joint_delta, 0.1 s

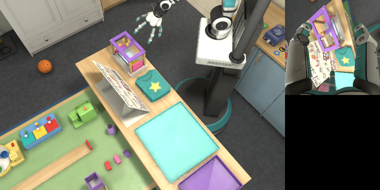R joints -6 -5 139 1 21 -142, 493 47 347, 43 5 -90, -77 55 -34, 158, tips 0 -90 147, 86 -28 147, 53 73 146, -53 73 147, -85 -27 146. Torso joints 801. Base. Camera 279 1146 1518, 11 -47 -87, -98 -18 -3

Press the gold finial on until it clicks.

done
